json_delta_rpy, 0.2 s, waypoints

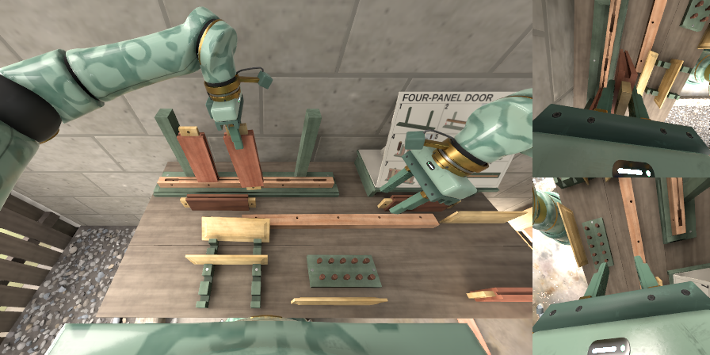R 363 -285 250, 0 31 -95, 100 -1 0, 46. L 511 68 293, -1 -12 -99, -100 1 1, 24. Base. Head 0 51. Camera 145 0 600, 62 0 -78, 0 -100 0

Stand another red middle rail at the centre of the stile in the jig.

{"right": {"position": {"x": 0.1, "y": -5.5, "z": -1.0}, "rotation": {"roll": -1.4, "pitch": -0.1, "yaw": 0.0}}, "left": {"position": {"x": 31.2, "y": 6.0, "z": -5.8}, "rotation": {"roll": 6.0, "pitch": -0.5, "yaw": 0.0}, "grip": 0.12}, "head": {"pan": -0.2, "tilt": -0.1}}
